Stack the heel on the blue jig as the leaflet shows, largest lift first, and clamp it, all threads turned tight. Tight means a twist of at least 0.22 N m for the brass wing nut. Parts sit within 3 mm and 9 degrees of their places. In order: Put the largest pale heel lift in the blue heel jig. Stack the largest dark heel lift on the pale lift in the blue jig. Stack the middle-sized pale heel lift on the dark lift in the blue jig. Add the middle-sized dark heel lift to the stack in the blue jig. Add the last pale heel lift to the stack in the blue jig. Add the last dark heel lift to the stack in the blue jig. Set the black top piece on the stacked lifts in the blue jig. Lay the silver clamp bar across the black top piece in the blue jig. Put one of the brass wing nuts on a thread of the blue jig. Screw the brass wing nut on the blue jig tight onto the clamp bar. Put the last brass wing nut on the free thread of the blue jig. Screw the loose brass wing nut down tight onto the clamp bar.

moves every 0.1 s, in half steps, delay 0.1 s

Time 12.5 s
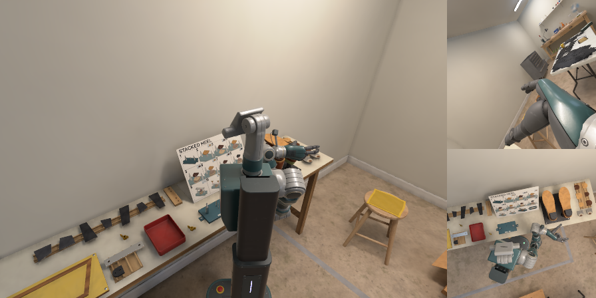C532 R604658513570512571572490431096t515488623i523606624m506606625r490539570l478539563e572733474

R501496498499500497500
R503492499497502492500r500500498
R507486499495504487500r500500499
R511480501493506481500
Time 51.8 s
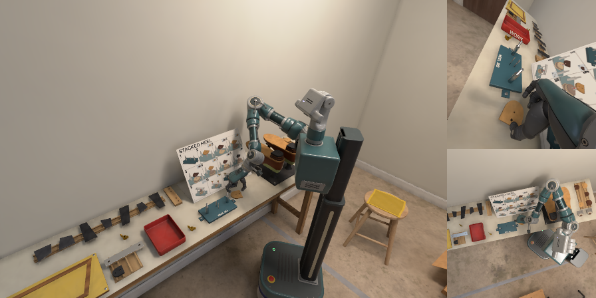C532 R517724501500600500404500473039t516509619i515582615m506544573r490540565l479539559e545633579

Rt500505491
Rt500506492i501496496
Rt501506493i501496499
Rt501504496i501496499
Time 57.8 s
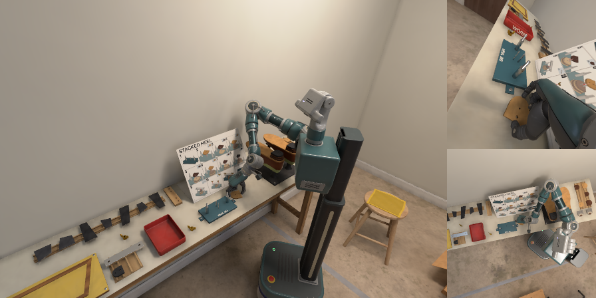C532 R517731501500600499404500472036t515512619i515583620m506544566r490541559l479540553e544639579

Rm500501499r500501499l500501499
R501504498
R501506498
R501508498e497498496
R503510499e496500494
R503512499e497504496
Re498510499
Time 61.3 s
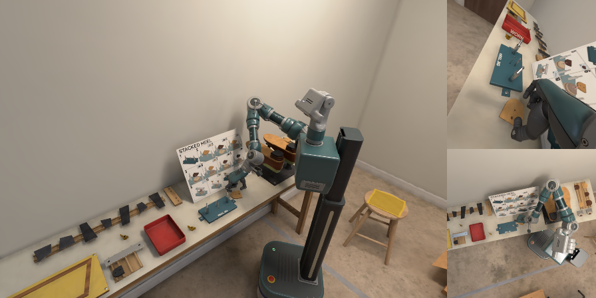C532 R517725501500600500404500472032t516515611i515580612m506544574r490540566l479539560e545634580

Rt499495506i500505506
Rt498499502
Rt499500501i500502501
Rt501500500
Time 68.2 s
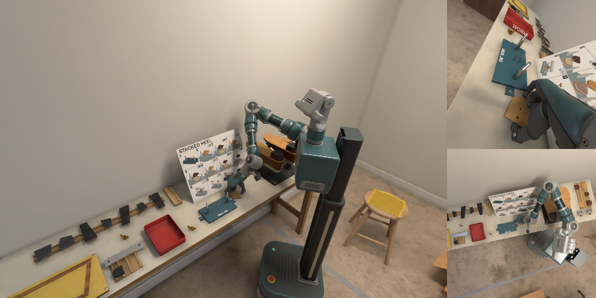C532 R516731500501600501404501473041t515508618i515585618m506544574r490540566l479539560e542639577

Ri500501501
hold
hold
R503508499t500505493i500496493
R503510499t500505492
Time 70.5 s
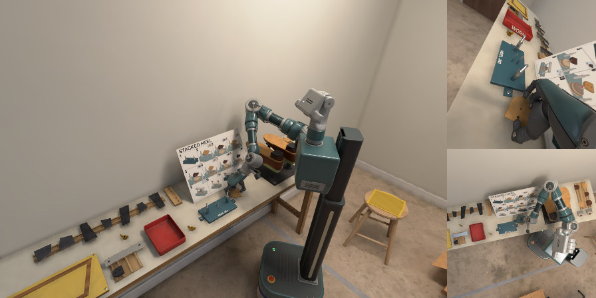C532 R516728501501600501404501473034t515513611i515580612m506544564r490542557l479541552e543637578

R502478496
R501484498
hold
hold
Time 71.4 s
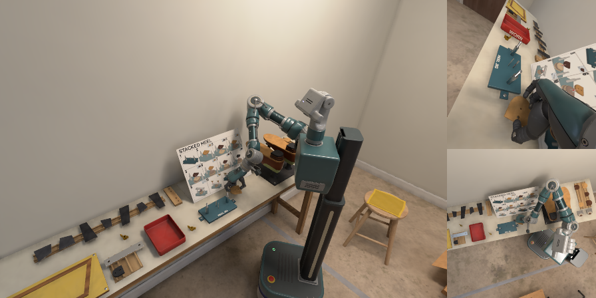C532 R516722501501600501404502473034t515513611i515580612m506544564r490542557l479541552e546630578

R468384483500478500500e554406499
R456380477500468500500e554414495
R442380468499458502500
R437388456497450501500
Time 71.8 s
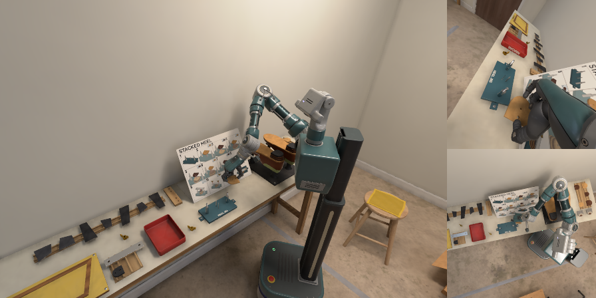C532 R510701498501600501408502460034t515513611i515580612m506544564r490542557l479541552e555613577

R442402437497444501500
R450420423498438499500
R466450428500430500500
R478476445500424500500
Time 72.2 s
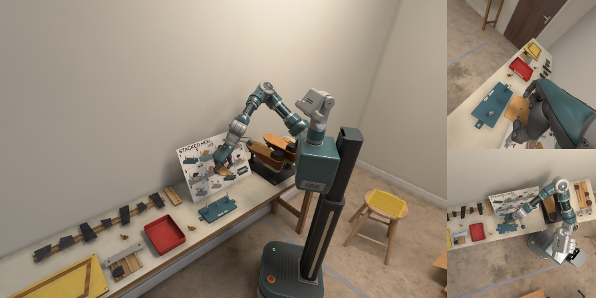C532 R498680487500600500429500429034t515513611i515580612m506544564r490542557l479541552e554611574

R486504469500420500500
R487520485498418499500e445598485
R489538490498416499500e449594473
R489546490499416502500e453582460
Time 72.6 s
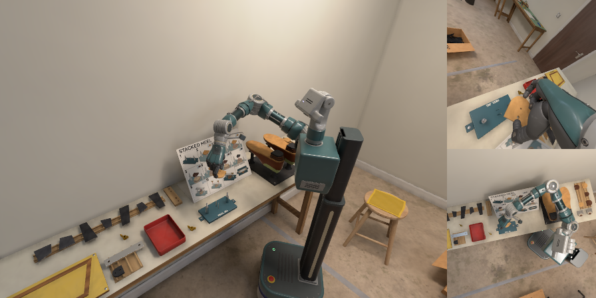C532 R494679480501600500475501403034t515513611i515580612m506544564r490542557l479541552e542629572

R488556488499418502500
R488564488500422500500
R490580489500432500500
R494592490500444500500e473560441
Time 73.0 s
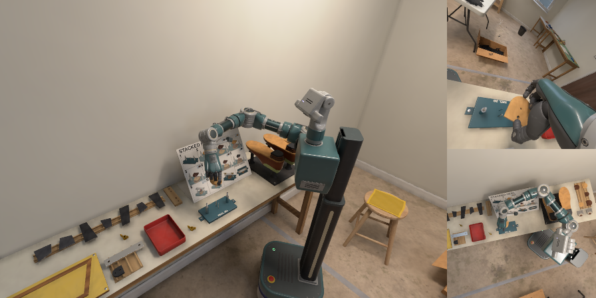C532 R491689478500600500531500405034t515513611i515580612m506544564r490542557l479541552e532645562

R496598494499462502500e484552459
R500592496501478503500
R501574498502490501500
R501548498
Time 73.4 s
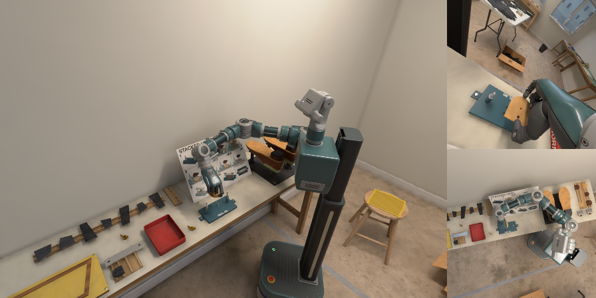C532 R489708477500600500557500418034t515513611i515580612m506544564r490542557l479541552e528656553

R501524498
hold
hold
hold
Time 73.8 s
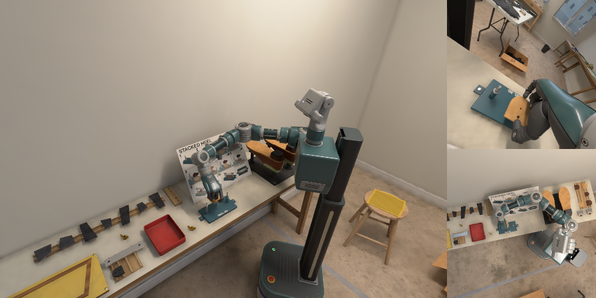C532 R489715477500600500558500419034t515513611i515580612m506544564r490542557l479541552e528660552

Rt501505500i500496499r500501500
hold
hold
hold
hold
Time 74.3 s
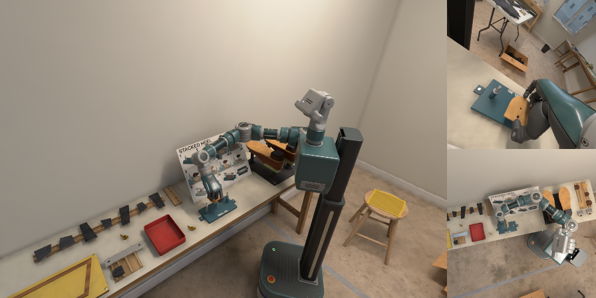C532 R489715477500600500558500419034t516513612i515580612m506544564r490542557l479541552e528660552

hold
R511502492499498502500
R519506484499494502500
R525508481500492500500
R524508483
R516506490500496500500
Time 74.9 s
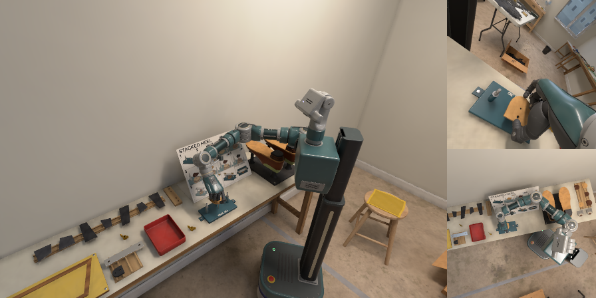C532 R492716475500600500561500421034t516513612i515580612m506544564r490542557l479541552e528661551

hold
hold
hold
hold
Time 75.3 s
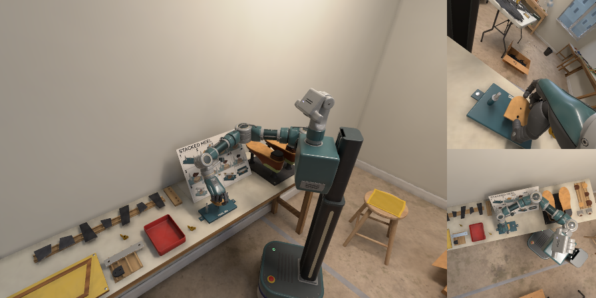C532 R494717474500600500562500422034t516513612i515580612m506544564r490542557l479541552e528662551

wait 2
R502500496506502496500
R502502496510502494500
R502504496
R502506496504500497500e497498488
R501508498e499498493
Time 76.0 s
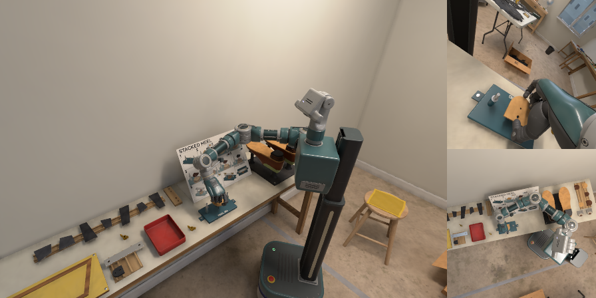C532 R494717473503600504562501421034t516513612i515580612m506544564r490542557l479541552e527661549

R501506498
hold
R503500499
hold
hold
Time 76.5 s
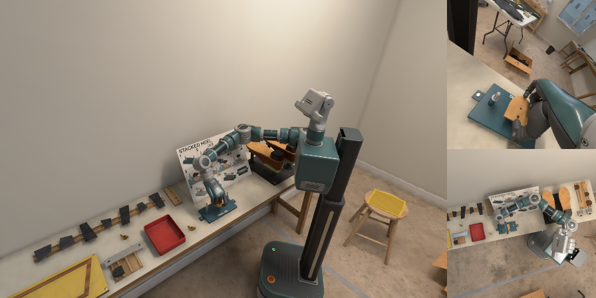C532 R494719473504600504562501421034t516513612i515580612m506544564r490542557l479541552e527661548

Rt499504499
hold
R500500500
hold
hold
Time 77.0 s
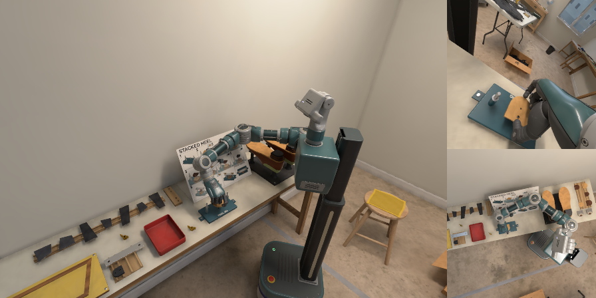C532 R494719473504600504562501421034t515513612i515580612m506544564r490542557l479541552e527661548

hold
R503516499
R503532499
R503542499
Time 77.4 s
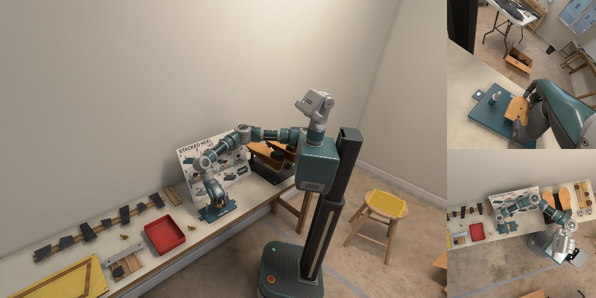C532 R494721473503600504562501421034t515513612i515580612m506544564r490542557l479541552e527662548

R501538498
R503528499
R503516499
hold
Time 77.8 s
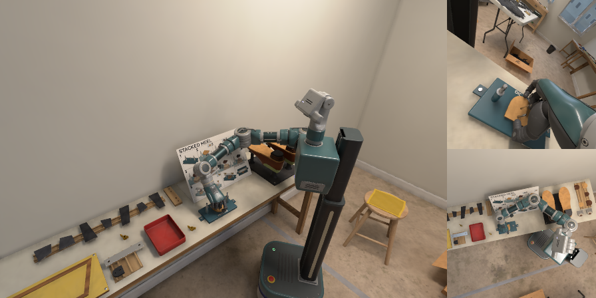C532 R494728473504600504562501421034t515513612i515580612m506544564r490542557l479541552e528667547

hold
hold
R501496498t500502500i500498500
R501492498t500501500i500500501
R501490498t500499502i500501502
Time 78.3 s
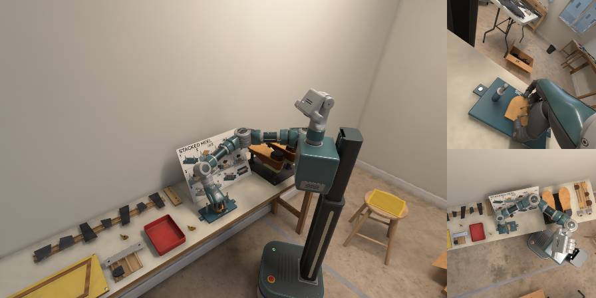C532 R494728473504600504562501421034t515513612i515580612m506544564r490542557l479541552e528667547

R503488499t500498503i500502503
R503486499t500496504i500503504m500500502r500499502l500499501
R503482499t500497503i500503503m500499505r500498503l500499504e498484499
R503472499t500498502m500499507r500497504l500499503
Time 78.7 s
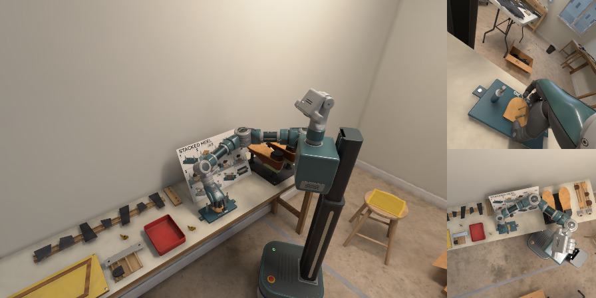C532 R494725473503600504561501421038t515511615i515583616m506544565r490542558l479540553e527666548

R501462498m500500506r500498504
R501460498t500499500m500500505l500500502
R500464500r500500502
R503478499r500500502
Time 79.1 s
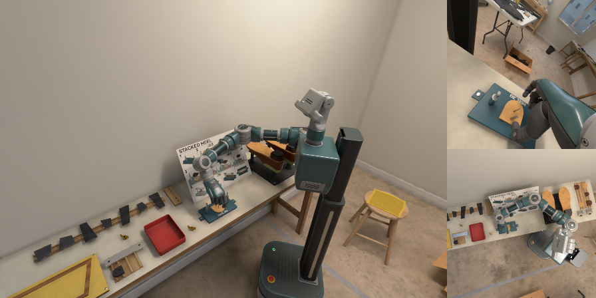C532 R494717473503600504562501421040t515509616i515584617m506543574r490539563l478540557e527661548

Rl500500502
Rr500500502
Rr500501501
Rr500501501l501500501
R503494499r500501501
R503482499
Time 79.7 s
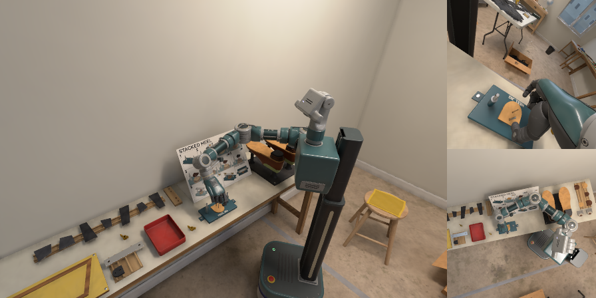C532 R494716473503600504562501421040t515509616i515584617m506543574r490540565l478540559e527660548

R500462500l500499501
R501440498e498468499
R501436498e499464497
R503448499e499470497
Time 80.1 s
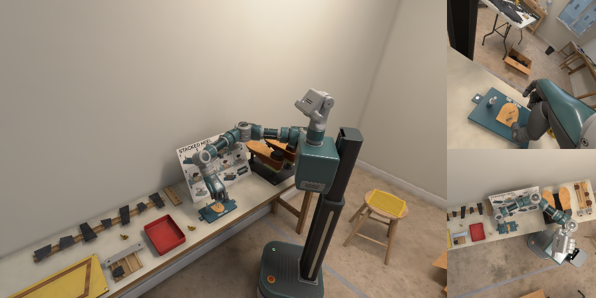C532 R494707473503600504562501421040t515509616i515584617m506543574r490540566l479539560e527655549

R503472499
hold
hold
hold
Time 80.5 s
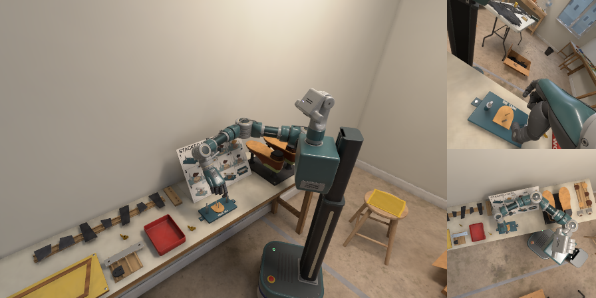C532 R494702473503600504562501421040t515509616i515584617m506543574r490540566l479539560e527653549

Ri500501500
Rt501498502i501504503m500500504
Rt502492506i503510507m499502521
Rt501486507i505514507m498523542
Rt495483504i505513504m500555544
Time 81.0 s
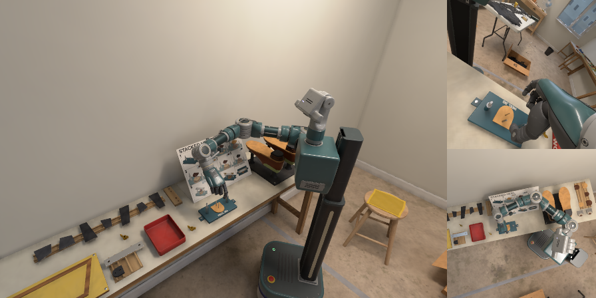C532 R494702473504600504562501421049t516503620i517593623m506543588r490540566l479539560e527653549

Rt500489502i506507502m501554529
Rt502493500i504503500m502539509
Rt502497499i503503499m501518500
Ri501503499
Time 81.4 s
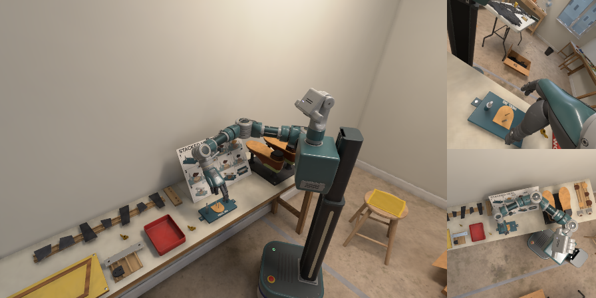C532 R494702473504600504562501421096t516488623i523603625m506601626r490540566l479539560e527653549

R502496501t499503501i500495501m500497500
R507488508498502504500t499509501i500488501m500489500
R516476521497506507500t500514502i500485501m500488500
R533456547490516515500t500514501i500490500m500489500
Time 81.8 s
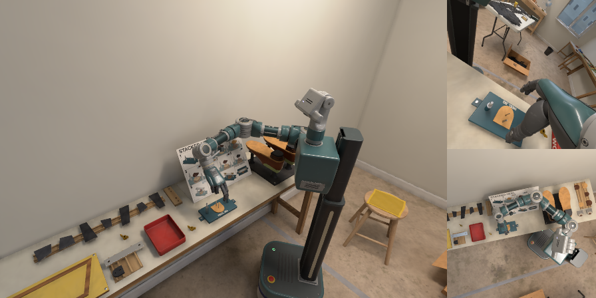C532 R494701474502600504561501421088t515494624i524595626m506598625r490540566l479539560e528652550

R549438570487522523500t500504500i500496500m500495500e558464634
R564426588484528528500t500503500i500498500m500495500e582458652
R570422594485530531500m500499500e602462649
R572422594484530532500t500507500i500497500m500497500r500500498l500501498e620470639
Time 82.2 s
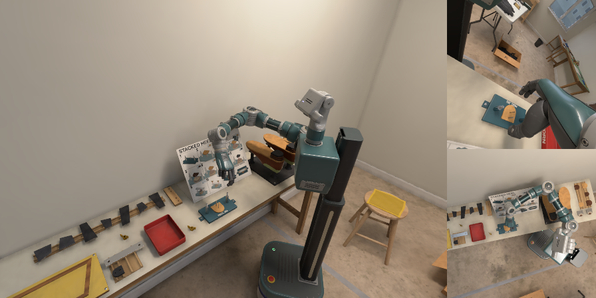C532 R504689489485599496547503412071t515503625i524589626m506590625r490540566l479539560e538646573

R572422594486530533500t500502500i500499500m500499500r499500500l501500500e634474624
R572422594490532535500t500502500i500498500m500497500r500500499l501500500e644480607
R572422594493532534500t500499500i500501500m501500500r500500501l500500501e656488595
R570422594494530535500m500501500e661498577
